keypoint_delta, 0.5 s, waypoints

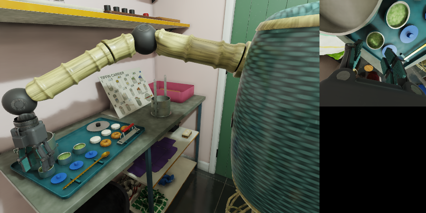R -443 399 480, 0 100 -7, 100 0 -5, 59. Base. Camera 471, -1 37 93, 100 3 0

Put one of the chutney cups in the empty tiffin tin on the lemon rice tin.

R499524503501499499501499499 B500500500
